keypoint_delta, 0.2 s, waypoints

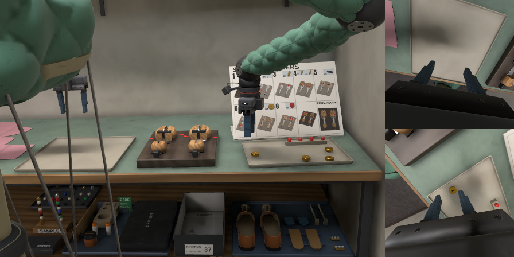R 169 410 1299, 0 100 0, 36 0 93, 42. L -441 334 1412, 0 100 0, 100 0 -9, 70. Base. Camera 507, -1 29 96, 100 5 0

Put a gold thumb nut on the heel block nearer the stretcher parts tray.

R516528499511501498491500504 L500500500 B500500500
